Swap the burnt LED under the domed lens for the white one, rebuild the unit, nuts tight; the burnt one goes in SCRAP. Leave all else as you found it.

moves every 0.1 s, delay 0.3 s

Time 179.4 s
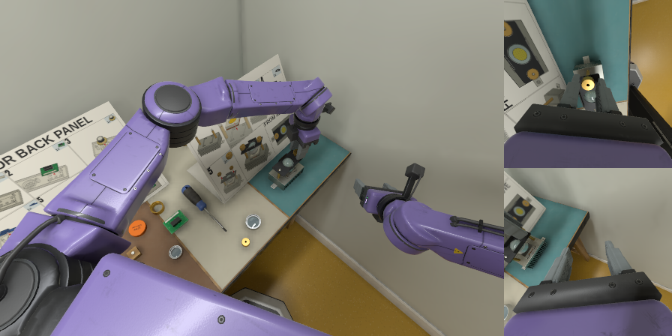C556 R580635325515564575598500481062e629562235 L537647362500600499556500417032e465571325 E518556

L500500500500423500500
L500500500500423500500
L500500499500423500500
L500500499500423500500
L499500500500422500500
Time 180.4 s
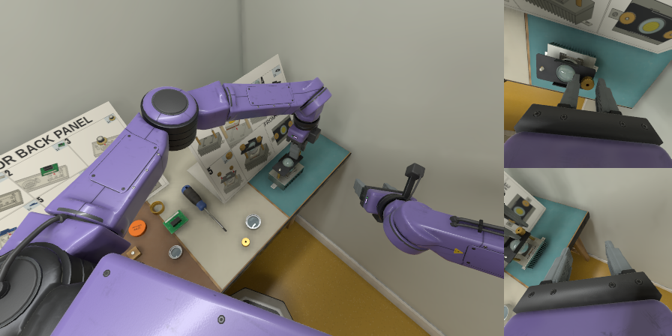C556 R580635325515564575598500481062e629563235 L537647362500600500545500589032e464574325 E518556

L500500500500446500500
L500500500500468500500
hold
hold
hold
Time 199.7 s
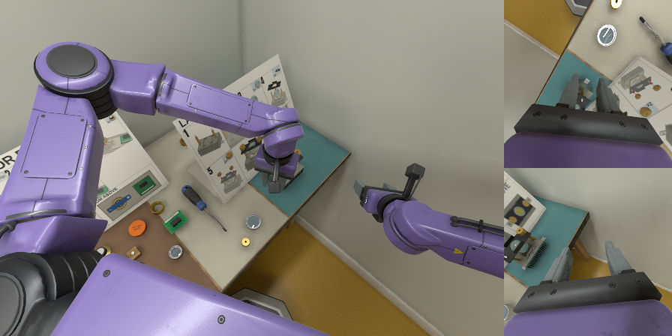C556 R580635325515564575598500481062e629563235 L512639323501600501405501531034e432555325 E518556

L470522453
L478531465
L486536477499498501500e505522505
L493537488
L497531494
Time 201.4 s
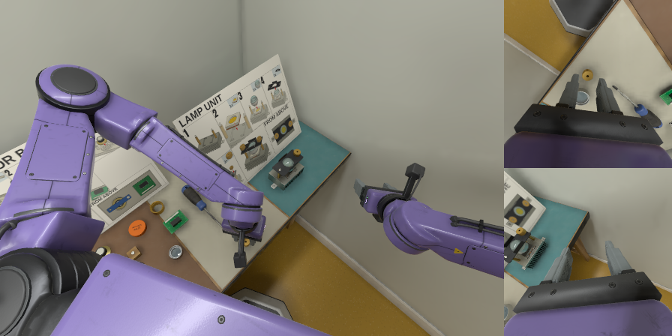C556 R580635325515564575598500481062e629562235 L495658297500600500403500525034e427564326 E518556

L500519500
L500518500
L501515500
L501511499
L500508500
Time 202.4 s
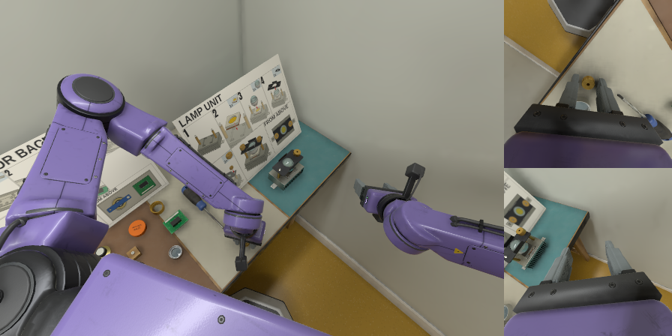C556 R580635325515564575598500481062e629562235 L496667297500600500403500525023e430569327 E518556

L500499500500499500500
L500495500500493500500
L500488500500484500500
L500476500500469500500
L500465500500454500500e482497495
L500455500500441500500e476496494
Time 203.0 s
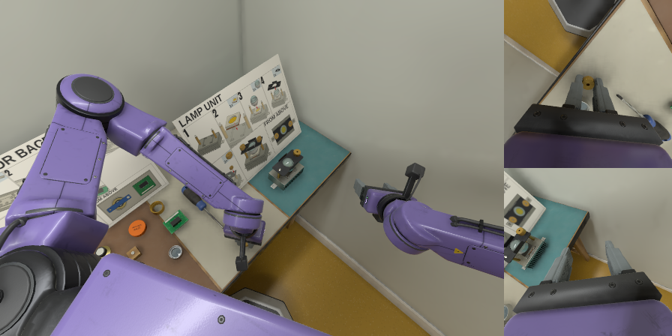C556 R580635325515564575598500481062e629562235 L496666297500600500402500519022e429569327 E518556

L500451501500434500500e478496493
L502452505500430500500e480495494
L505456511500428500500e486496495
L511465521500427500500e492500498
L517475532500427500500e499503501
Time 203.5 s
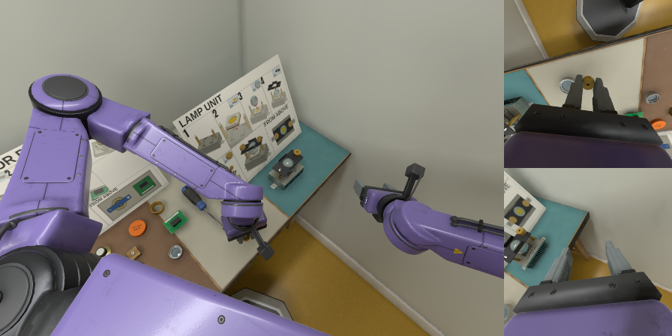C556 R580635325515564575598500481062e629563235 L496650297500600500415500448022e421567325 E518556

L522484543500428500500e507508503
L526491551500428500500e513511505
L528495555500428500500
L530497557500428500500
L530498557500427500500
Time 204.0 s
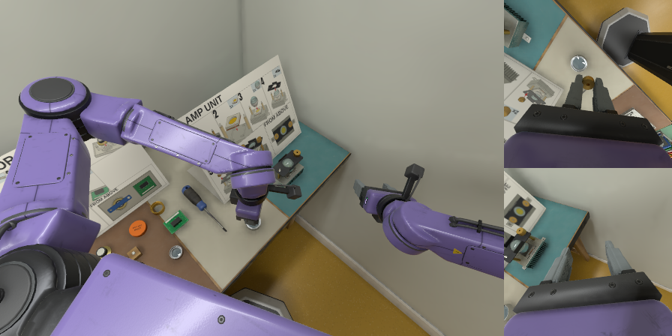C556 R580636325515564575598500481062e629563235 L502640310500600500496500400022e421569325 E518556

L530498558501427500500
L530499557501428499500
L528500555501428500500
L525504548501429499500
L520508540501431500500
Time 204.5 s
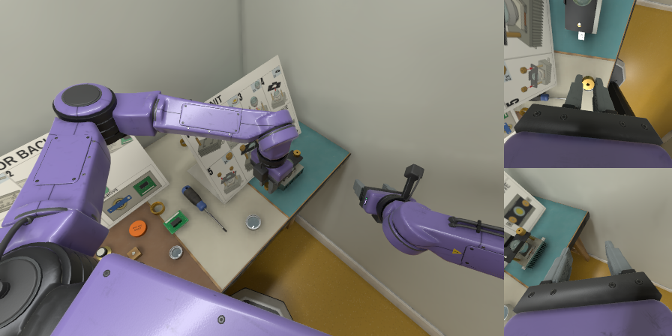C556 R580636325515564575598500481062e629563235 L514639332500600499581500441022e431574327 E518556

L514513528501440500500e518521500
L509515517501450500500
L504514508501465500500
L502510504501478500500
L501506501
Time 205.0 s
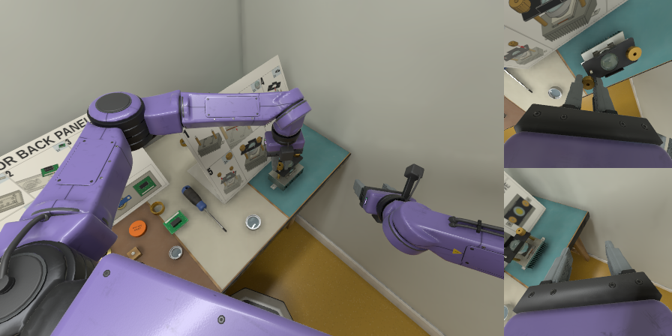C556 R580636325515564575598500481062e629563235 L521642346500600499597500525022e440580328 E518556

hold
hold
L500500500
hold
hold
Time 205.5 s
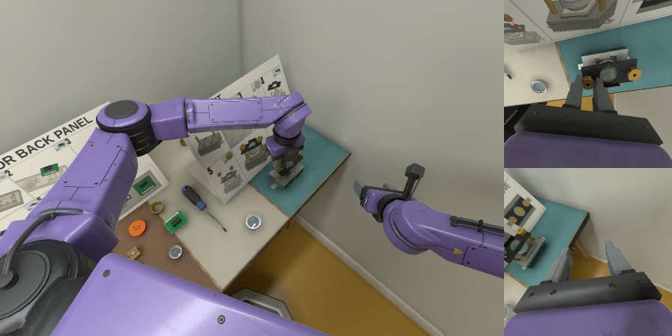C556 R580635325515564575598500481062e629563235 L522645347500600500590500543022e441582328 E518556

L500501499
L500502499499500499500
L500504499
L500504500
L500505500500500500500
L500505500
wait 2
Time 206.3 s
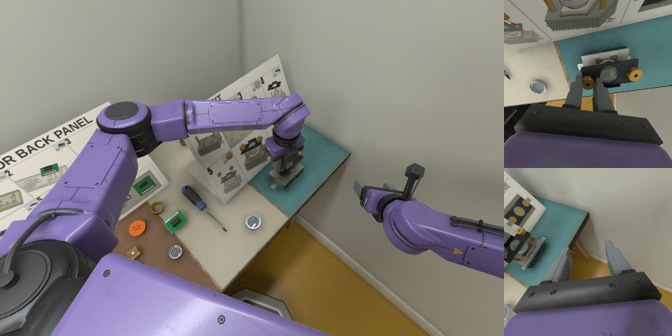C556 R580635325515564575598500481062e629563235 L522646347501600499590500543022e441583327 E518556

hold
L500501499500507500500
L500501499500518500500
L500501499500537500500
L500501499500555500500
L500501499500568500500
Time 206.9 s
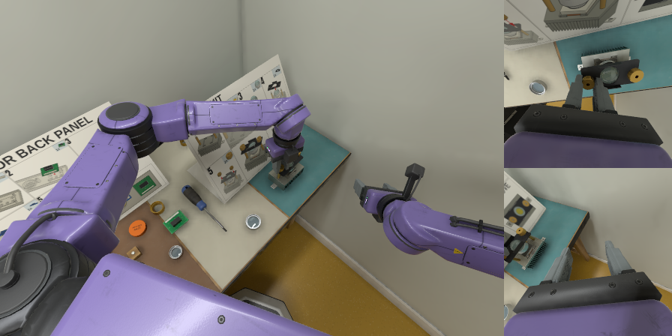C556 R580635325515564575598500481062e629563235 L522647347500600500592500540022e441583328 E518556

L500501499500574500500
L500501499500577499500
L500501499500577499500
L500501499500578499500
L501501499500577500500
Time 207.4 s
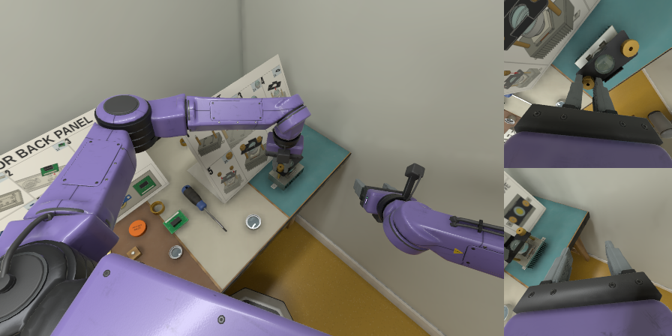C556 R580635325515564575598500481062e629563235 L522647347500600500594500465022e442578328 E518556

L501501499500578500500e502492500
L501501499500577500500
L501501499500578499500
L501501499500577499500
L501501499500578499500
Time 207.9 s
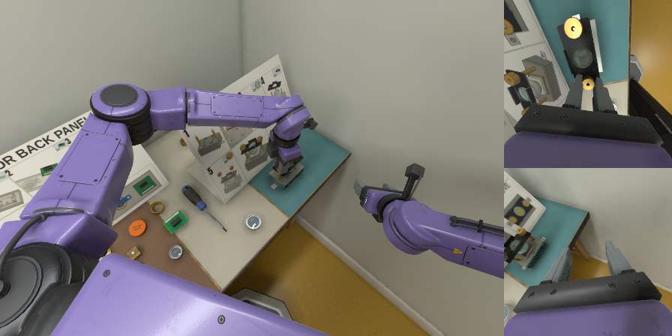C556 R580635325515564575598500481062e629563235 L522647347500600500517500401022e443573328 E518556

L501501499500577500500
L501501499501578500500
L501501498501577500500
L501501498500578499500
L500501498500578500500
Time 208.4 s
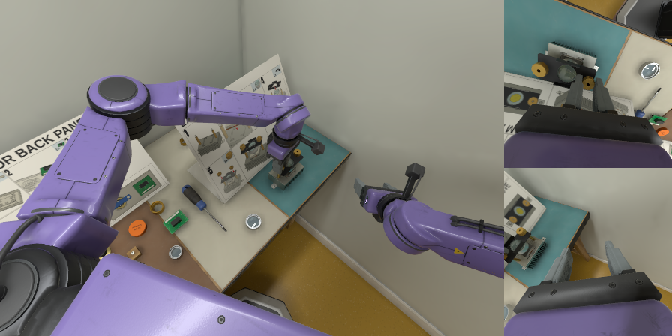C556 R580635325515564575598500481062e629562235 L522646347500600500423500436022e444569328 E518556

L500501498500578500500
L500501498500574500500
L500501498500554500500
hold
hold
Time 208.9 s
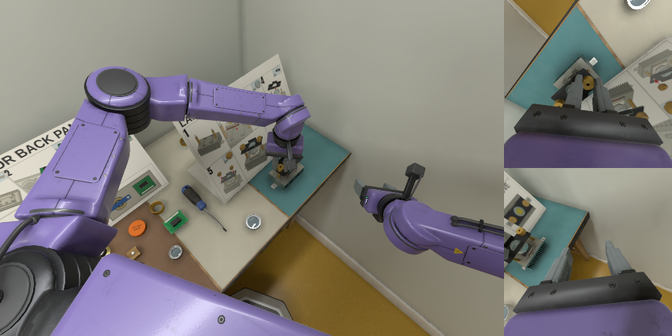C556 R580635325515564575598500481062e629562235 L522646347500600500406500534022e445565328 E518556

L500501498499505500500
hold
hold
hold
L500500499499492500510e499506501
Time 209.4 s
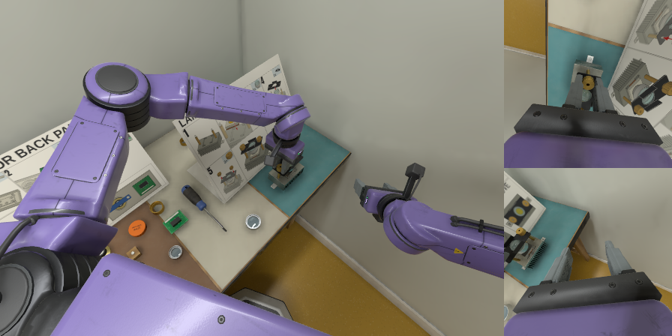C556 R580635325515564575598500481062e629562235 L522646347501600500425500566022e445564328 E518556

L499500499499481500500
L499500499499462500500
L499499501500445500500
L500500500500432500500
L500500500500426500500
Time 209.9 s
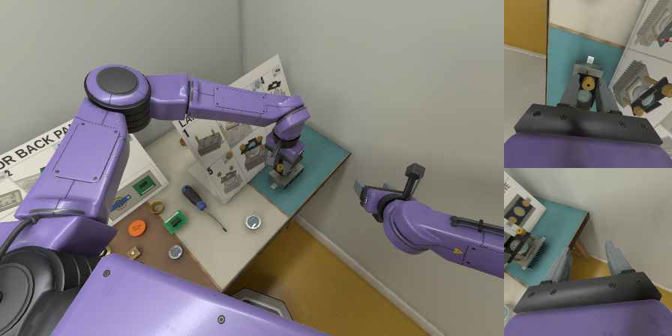C556 R580636325515564575598500481062e629563235 L522647347500600499419501558032e444566328 E518556

L500500500500424500500
L500499500500424500500
L500500500499423500500
L500500500499423500500
L500500500500423500500e497513501
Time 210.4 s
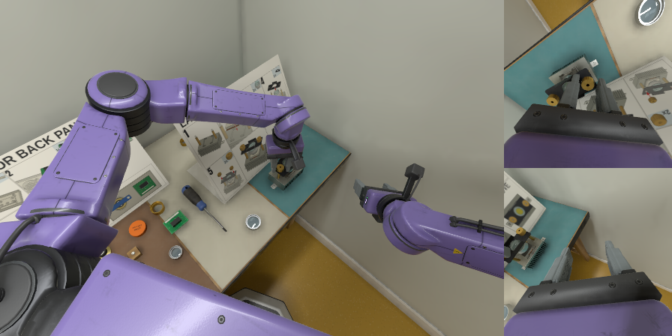C556 R580636325515564575598500481062e629563235 L522647347501600500404500472032e443569328 E518556

L500500500500423501500
L500500500500423500500
L500500500500423500500
L499500500500423500500
L499500500500423500500
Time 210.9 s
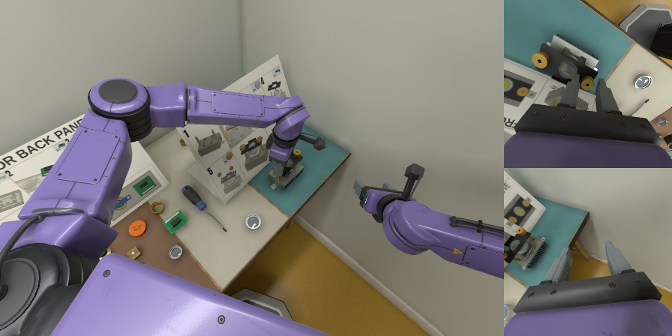C556 R580636325515564575598500481062e629563235 L522647347500600500476500403032e443573328 E518556

L500500500500423500500
L500500500500423500500
L500500500499424500500
L500500500499423500500
L500500500499423500500e499515499
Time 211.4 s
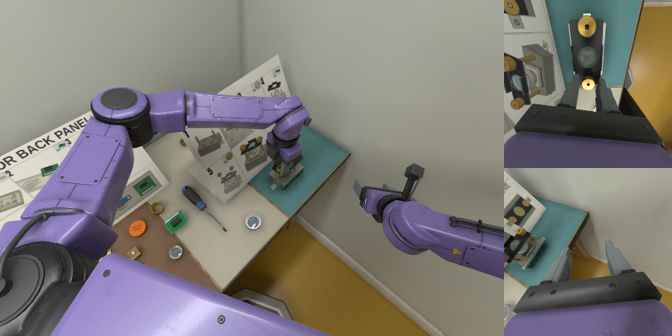C556 R580636325515564575598500481062e629563235 L522647347500600500571500430032e441577328 E518556

L500500500500423501500
L500500500500423501500
L500500500500423501500
L500500499500423500500
L500500500500424500500e499518497
